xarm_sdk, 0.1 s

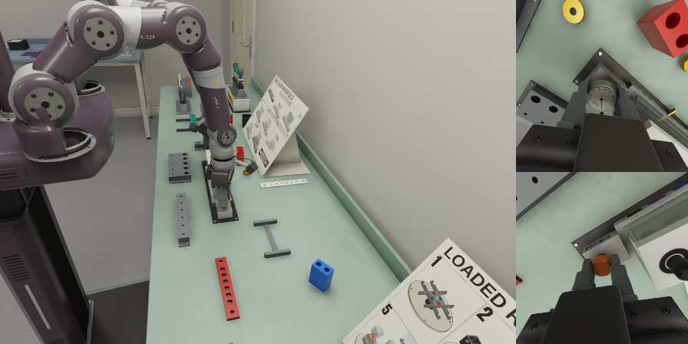R 422 -126 858, 1 -1 -100, 43 90 0, 26. L 452 177 859, 0 0 -100, 41 -91 0, 40. Base. Camera 241 -871 1436, 31 79 -53, 94 -34 4
right.set_servo_cartesian([421.8, -125.7, 857.7, -179.9, 0.5, 154.3])
right.set_gripper_position(238)
left.set_servo_cartesian([452.5, 177.2, 859.2, -179.9, 0.0, 24.4])
left.set_gripper_position(364)
base.move(0.0, 0.0, 0.0)

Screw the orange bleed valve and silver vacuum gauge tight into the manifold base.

right.set_servo_cartesian([421.9, -125.7, 857.6, -179.9, 0.5, 154.2])
right.set_gripper_position(3)
left.set_servo_cartesian([452.8, 176.7, 859.2, -179.8, 0.0, 24.3])
left.set_gripper_position(273)
base.move(-0.1, 0.0, 0.0)
